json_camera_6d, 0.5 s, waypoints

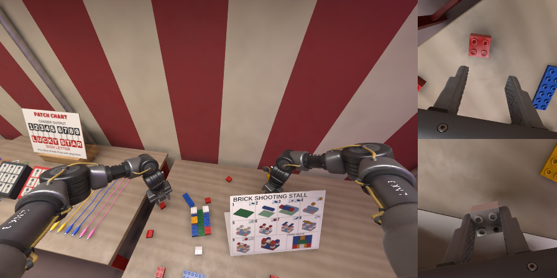R 336 315 786, 0 76 65, 85 -34 40, 30. L -245 334 754, 0 76 64, 81 -38 44, 46. Base. Head -6 40. Camera 826, 0 -76 -64
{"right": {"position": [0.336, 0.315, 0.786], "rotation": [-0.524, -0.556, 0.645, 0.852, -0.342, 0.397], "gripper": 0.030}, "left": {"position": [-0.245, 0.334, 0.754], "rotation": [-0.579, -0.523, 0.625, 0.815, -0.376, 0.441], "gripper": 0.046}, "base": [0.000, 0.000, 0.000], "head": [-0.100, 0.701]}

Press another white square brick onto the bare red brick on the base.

{"right": {"position": [0.185, 0.316, 0.768], "rotation": [-0.332, -0.614, 0.716, 0.943, -0.212, 0.255], "gripper": 0.000}, "left": {"position": [-0.273, 0.339, 0.766], "rotation": [-0.648, -0.488, 0.584, 0.761, -0.420, 0.493], "gripper": 0.046}, "base": [0.000, 0.000, 0.000], "head": [-0.100, 0.701]}
